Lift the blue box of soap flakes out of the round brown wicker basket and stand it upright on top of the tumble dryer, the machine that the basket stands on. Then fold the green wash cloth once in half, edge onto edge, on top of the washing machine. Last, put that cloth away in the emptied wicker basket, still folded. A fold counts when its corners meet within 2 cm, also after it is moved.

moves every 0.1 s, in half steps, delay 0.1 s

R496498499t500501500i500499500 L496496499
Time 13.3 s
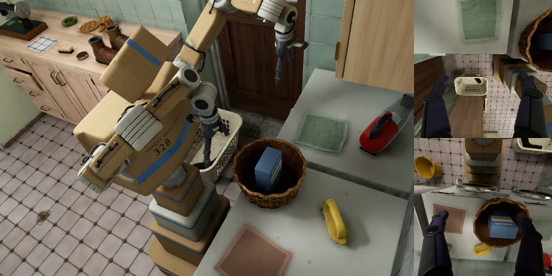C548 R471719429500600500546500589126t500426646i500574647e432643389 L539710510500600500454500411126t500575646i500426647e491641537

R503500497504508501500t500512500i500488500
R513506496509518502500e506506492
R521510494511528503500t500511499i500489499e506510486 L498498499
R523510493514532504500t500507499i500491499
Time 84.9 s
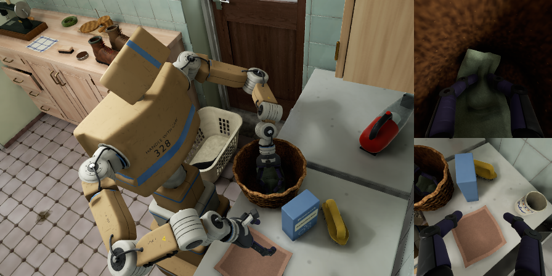C548 R502738356557579524538500408078t500452646i500547647e415702331 L513785424498579438400499502014t500514646i500484647e510728522

Lt500495500i500505500
Lt500494500i500505500
Lt500494500i500506500
Lt500493499i500507499
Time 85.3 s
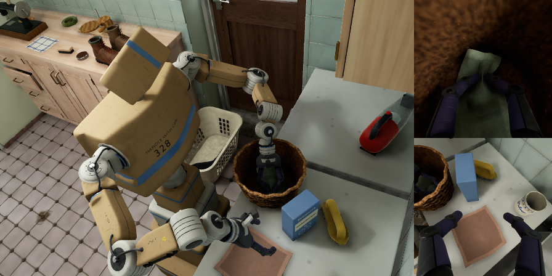C548 R502738356557579524538500408078t500452646i500547647e415702331 L513785424498579438400499502008t500510647i500486648e510728522

Lt500497499i500503499
Lt500489495i500516493
Lt500481490i500527486
Lt500476486i500535480
Lt500477487
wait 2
L495486505
L496474507
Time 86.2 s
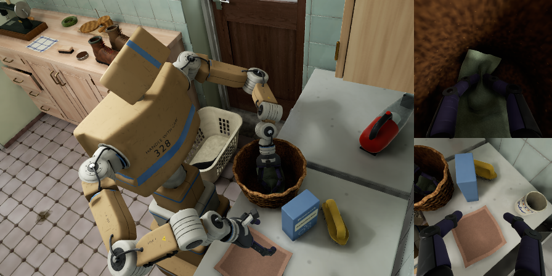C548 R502738356557579524538500408078t500452646i500547647e415702331 L513785424498579438400500502003t500507646i500487647e510728522

L496464507499500498500
L494458510
L491458511
L489460511
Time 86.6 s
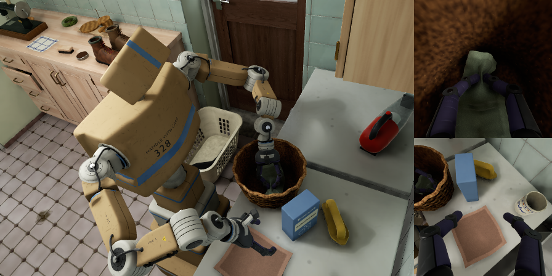C548 R502738356557579524538500408078t500452646i500547647e415702331 L513779426499579438400500502003t500507646i500487647e511725523

L489462511
L491466511
L496476507
hold
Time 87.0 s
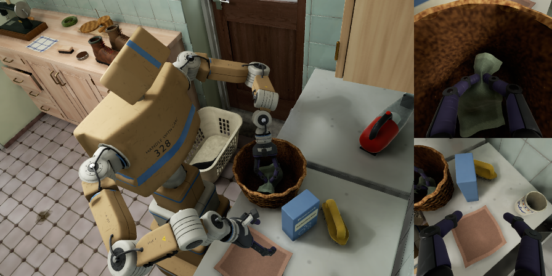C548 R502738356557579524538500408078t500452646i500547647e415702331 L511771428499579438400500502003t500507646i500487647e512722525

L498498501
hold
hold
hold
hold
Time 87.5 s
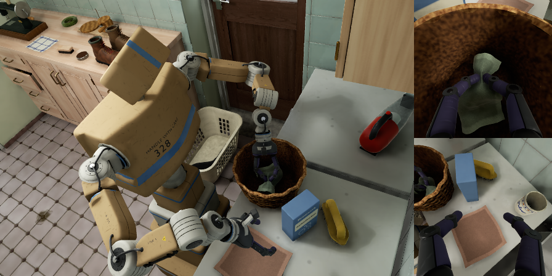C548 R502738356557579524538500408078t500452646i500547647e415702331 L511771428499579438400500502003t500507646i500487647e512721525

hold
L498498501
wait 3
L491506498
L486516496
L486522494
L488520495
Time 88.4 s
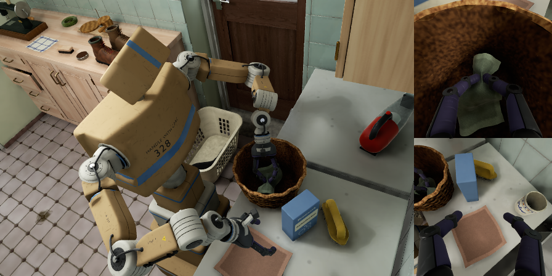C548 R502738356557579524538500408078t500452646i500547647e415702331 L510773427499579438400500502003t500507646i500487647e512723524

L491522496
L495524495
L501524496
L509522495
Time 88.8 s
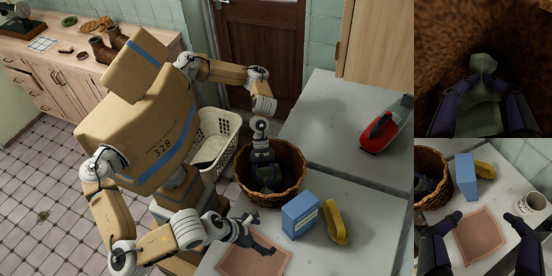C548 R502738356557579524538500408078t500452646i500547647e415702331 L508778426499579438400500502003t500507646i500487647e510726523

L516514498
L520510498
L523508500
L520506498
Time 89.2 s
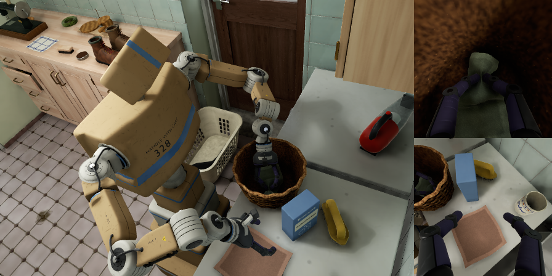C548 R502738356557579524538500408078t500452646i500547647e415702331 L511782425499579438400500502003t500507646i500487647e510727522

L513502501
L504500501
L501498502
hold
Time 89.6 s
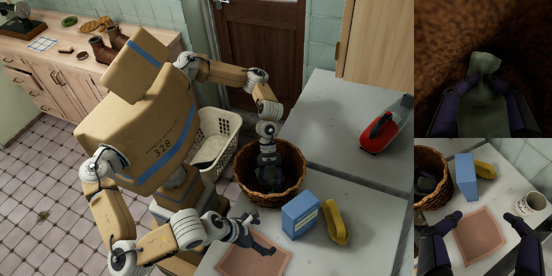C548 R502738356557579524538500408078t500452646i500547647e415702331 L514783425499579438400500502003t500507646i500487647e510727522

Lt500478488i500533482
Lt500488493i500522489
Lt500508499i500500497
Lt500522500i500484500
Lt500524500i500480500
Lt500520500i500478501
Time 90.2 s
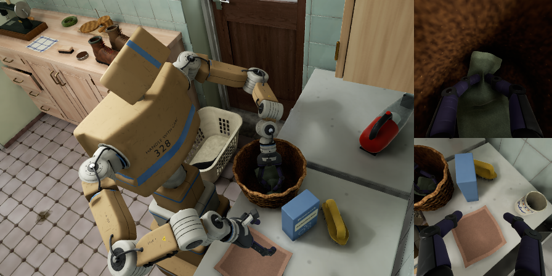C548 R502738356557579524538500408078t500452646i500547647e415702331 L514783425499579438400500502012t500515646i500486645e510727522

Lt500507500i500484500
Li500489499
Lt500498500
Li500498500
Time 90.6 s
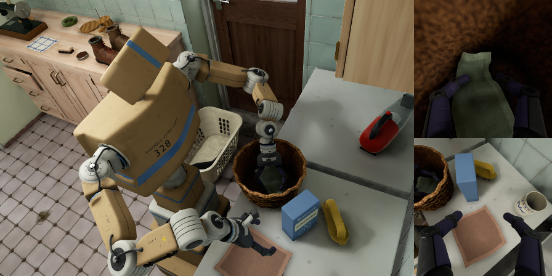C548 R502738356557579524538500408078t500452646i500547647e415702331 L514783425499579438400500502051t500532646i500464646e510727522

Li500501500
Li500503501
L498496501i500504501
L498484501502500499500i500504501
L496468499i500504500
L492454494504504499500i500504500
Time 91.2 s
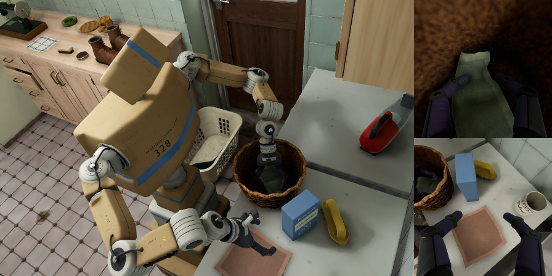C548 R502738356557579524538500408078t500452646i500547647e415702331 L514782425499579439400500502049t500531646i500465647e510727522

L487448489508506500500
L482446482513508501500
L481446478515510500500
L482450480514512498500
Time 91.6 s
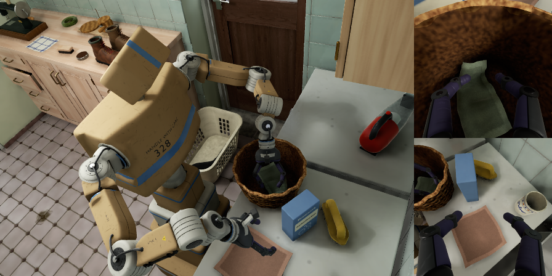C548 R502738356557579524538500408078t500452646i500547647e415702331 L512773422497582443400501506046t500531646i500469647e513720515

L483456484512510499500e501468444
L487474491508506500500e497484461
Le498492480
L499496502
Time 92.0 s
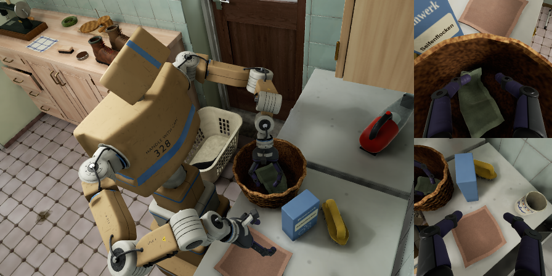C548 R502738356557579524538500408078t500452646i500547647e415702331 L509765419494587450401500513045t500531646i500469647e513714505

hold
hold
hold
L496476499498506501500
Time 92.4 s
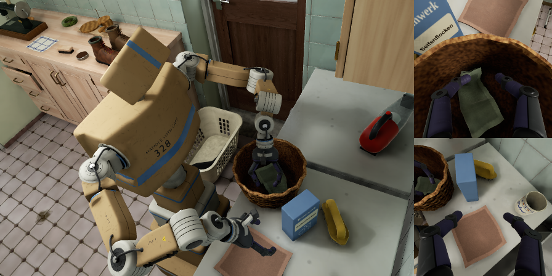C548 R502738356557579524538500408078t500452646i500547647e415702331 L509764419494587451401500513045t500531646i500469647e514713504

L493452491496512501500e508458492
L489434482494518502500e509438489
L485430475494520502500e506430484
L474442460494520502500e497442468
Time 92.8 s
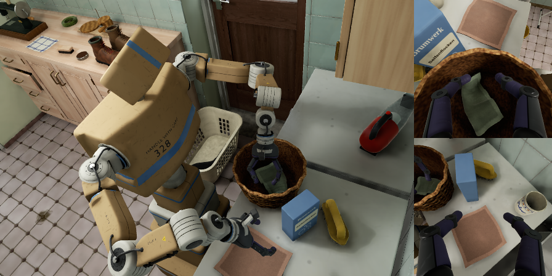C548 R502738356557579524538500408078t500452646i500547647e415702331 L508755416488585449403500522045t500531646i500469647e515706503

L468464447494518502500e489462453
L466480447496514501500
L471486456496510501500
L483492478
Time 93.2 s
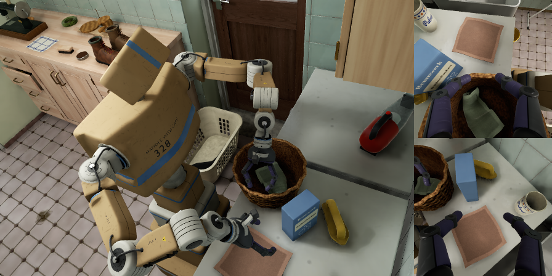C548 R502738356557579524538500408078t500452646i500547647e415702331 L501748405482584449406500534045t500531646i500469647e513697495

L495496495
hold
hold
hold
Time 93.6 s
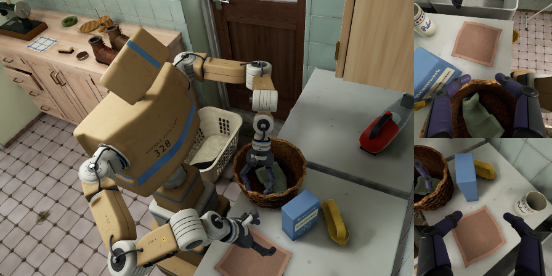C548 R502738356557579524538500408078t500452646i500547647e415702331 L500748403481583448406500535045t500531646i500469647e512696492

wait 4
R499494502 L499494504
R499486502e505492505 L499486504e499496496
R497474505e505480505 L499476504e496490493
R497464505e503468503 L497464503e493480491
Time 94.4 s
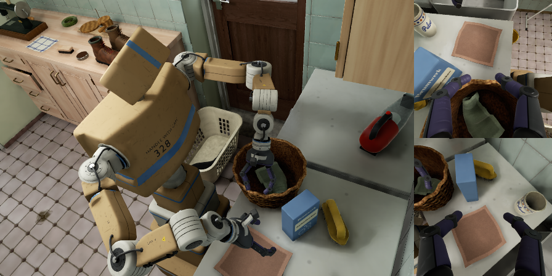C548 R502737356557579524538500408078t500452646i500547647e415701331 L500747403481583448406500535045t500531646i500469647e512696492

R499456504e503458503 L497456503e493470491
R499446502e505450503 L499446502e493460491
R499440502e507448504 L499442504e495458491
R497448503e505454505 L497450505e496462493
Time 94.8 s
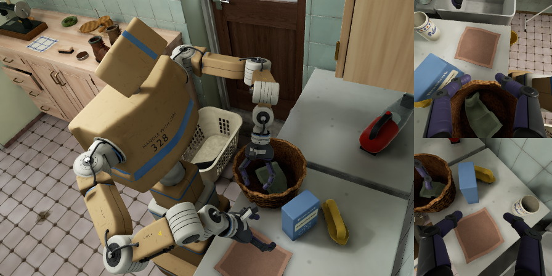C548 R502728356557579524538500408078t500452646i500547647e415693332 L500738403481583448406500535045t500531646i500469647e511690491

R499454504e505456503 L497454503e496462493
R499460504e503462503 L499460502e496464495
R499456502e503460503 L499458504e496464495
R497452505e503456503 L499452504e496460495
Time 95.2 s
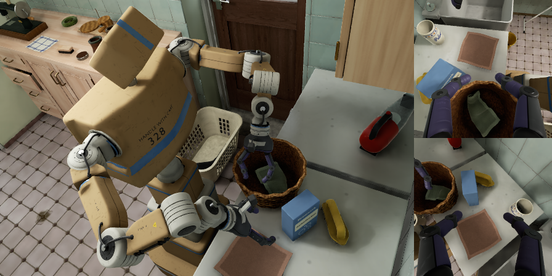C548 R502719356557579524538500408078t500452646i500547647e415684332 L500728403481583448406500535045t500531646i500469647e511682490

R497450505e505452503 L499450502e496456495
R497454505e505456503 L497456503e496460495
R499456502e505458503 L497458505e496462495
R499454502e503456503 L499454504e497460497
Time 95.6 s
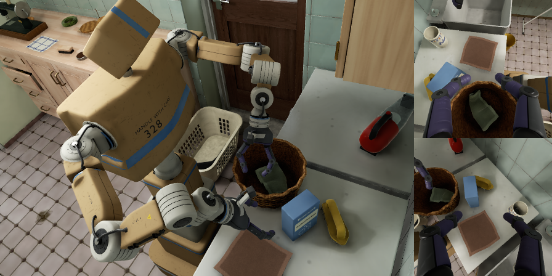C548 R502709356557579524538500408078t500452646i500547647e415674332 L500719403481583448406500535045t500531646i500469647e510674490

R499454502e503454503 L499454504e496458495
R499448504e505450503 L497448503e496454495
R497450505e505452503 L497450503e496456495
R497452505e505454503 L497452505e496458495
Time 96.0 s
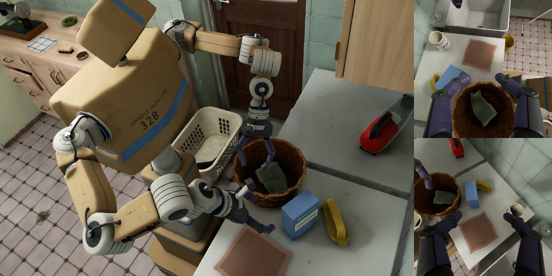C548 R502700356557579524538500408078t500452646i500547647e415665332 L500709403481583448406500535045t500531646i500469647e510666489

R497452503e503454503 L499452504e497456497
R499456504e502456501 L499456504e499456496
R499466504e502464501 L497466505e499464498
R499476502e502476501 L497478505e498474499
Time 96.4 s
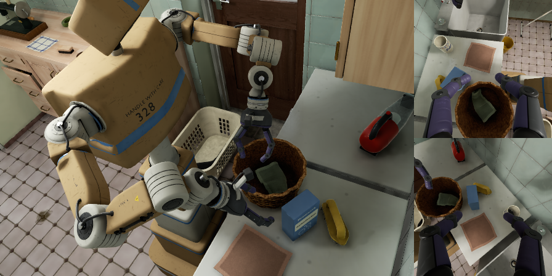C548 R502690356557579524538500408078t500452646i500547647e415655332 L500700403481583448406500535045t500531646i500469647e509657489

R497488503 L499488502
hold
hold
hold
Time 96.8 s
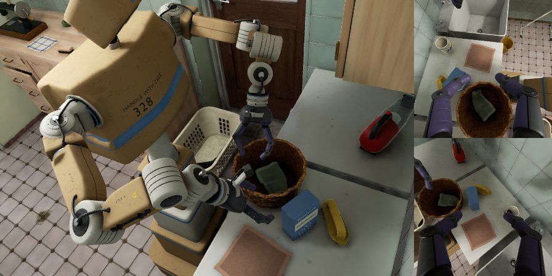C548 R502688356557579524538500408078t500452646i500547647e415652332 L500698403481583448406500535045t500531646i500469647e509654489

L497496505
L498500509t500495500i500505500
L503518520502494499500e507506517
L512536534504488499500t500495500i500505500e515506537
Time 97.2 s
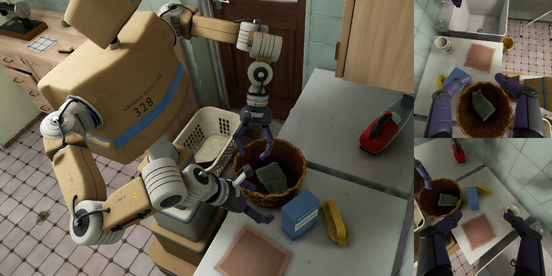C548 R502688356557579524538500408078t500452646i500547647e415652332 L501698403481583448406500534041t500529646i500471647e509654489

L518554549508482498500t500498500i500502500e518504549
L521566559508478500500t500494499i500509498e516512550
L519574561508476500500t500498500i500503500e507538548
L520574563508476500500t500492498i500512497e495568543
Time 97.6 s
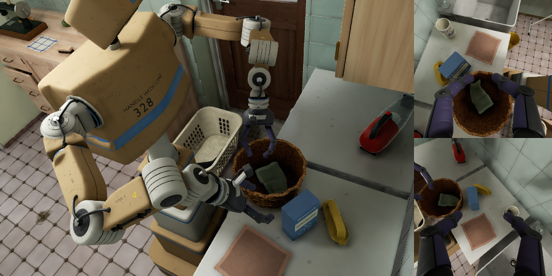C548 R502688356557579524538500408078t500452646i500547647e415652332 L505711413489586450402499521030t500524646i500477646e513656499

L521574561510476499500t500501501i500499501e484582533
L521576561510476497500i500498501e477582529
L519578561510474497500e473578530
L519576559510474499500e471570529
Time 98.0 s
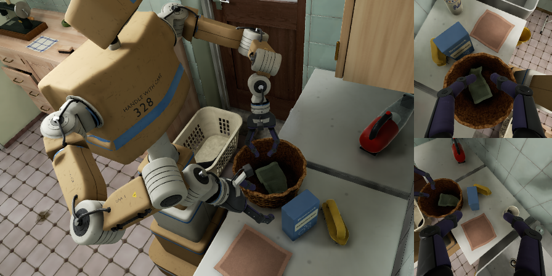C548 R502688356557579524538500408078t500452646i500547647e415652332 L510728425498589455400499504027t500523646i500479646e510672507

L513578553512472499500e464570519
L506582544512468499500e457570508
L500584535513466501500e450570500
L495580528511466503500e451560495
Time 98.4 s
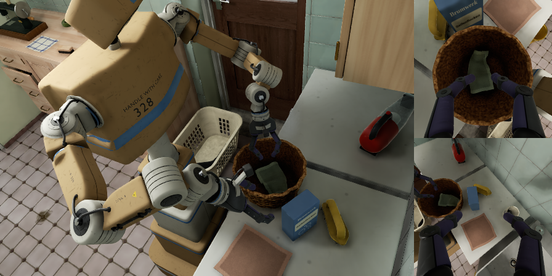C548 R502688356557579524538500408078t500452646i500547647e415652332 L513745436506593463402500482029t500524646i500478647e503687512

L491584526511466503500e454550498
L489590526511468501500e455544504
L489588522508476500500e453542509
L490578517504484501500e455538509
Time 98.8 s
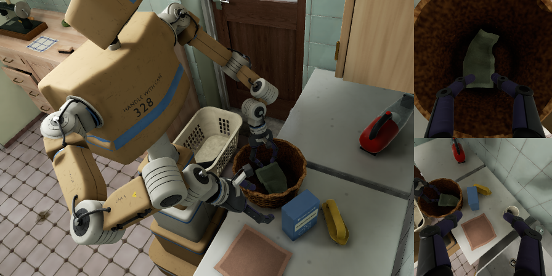C548 R502688356557579524538500408078t500452646i500547647e415652332 L512764441511596473408499460029t500524646i500478647e493698513

L492564515502490499500e461530509
L494546510
L498524507499498498500
hold
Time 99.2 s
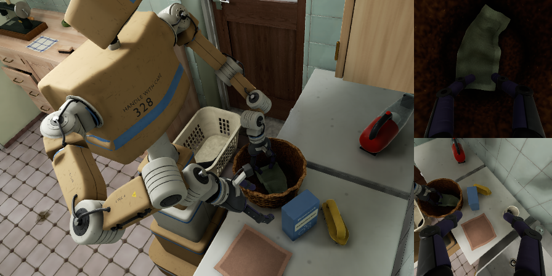C548 R502688356557579524538500408078t500452646i500547647e415652332 L510777444512596476411500454029t500524646i500478647e485705515

L500498500
hold
L498496501
hold
hold
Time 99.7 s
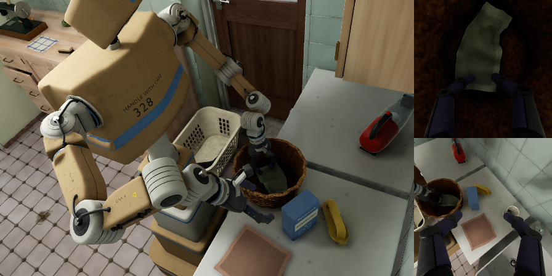C548 R502688356557579524538500408078t500452646i500547647e415652332 L510777443513596475411500454029t500524646i500478647e485705515

hold
L498496501
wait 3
L498506501500486500500e487508491
L500514500502472501500e473516485
L500520500502464501500e468518484
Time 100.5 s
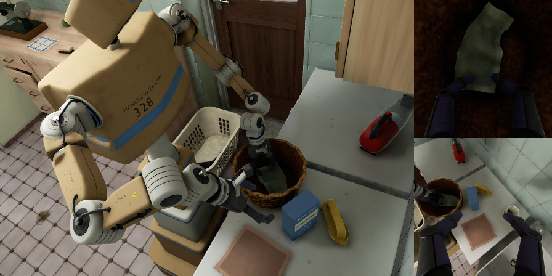C548 R502688356557579524538500408078t500452646i500547647e415652332 L511778443514596476414500449029t500524646i500478647e484705515

L502522499502466499500e473514485
L501524502500478500500
L499524502
L499514502
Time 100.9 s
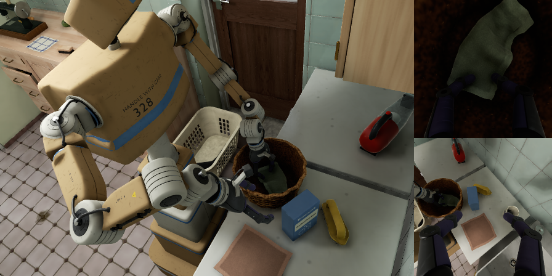C548 R502688356557579524538500408078t500452646i500547647e415652332 L511784443517597481426500433029t500524646i500478647e478709512

hold
Li500499500
L499500502
hold
L499500502
L499502502t500500499
hold
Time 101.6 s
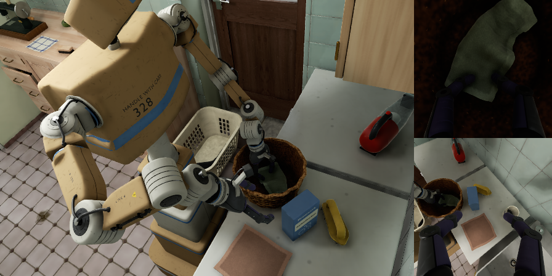C548 R502688356557579524538500408078t500452646i500547647e415652332 L511785443517596480426500433029t500523646i500478646e478709512

L499498502
hold
L499498502t500500501i500499501
hold
Li500498501
hold
Lt500497500i500503500
Lt500495500i500505500
hold
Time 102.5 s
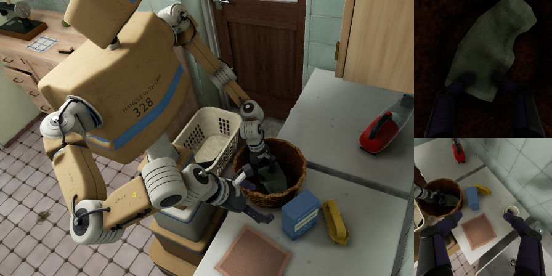C548 R502688356557579524538500408078t500452646i500547647e415652332 L511785443517596480426500433029t500523646i500477647e478709512

Lt500495500i500505500
Lt500495500i500505500
Lt500495500i500505500
Lt500495500i500505500
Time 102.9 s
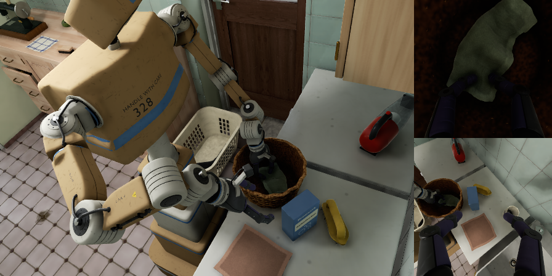C548 R502688356557579524538500408078t500452646i500547647e415652332 L511785443518596480426500433018t500517646i500482647e478709512

Lt500495500i500505500
Lt500495500i500505500
Lt500495500i500506500
Lt500495500i500506500
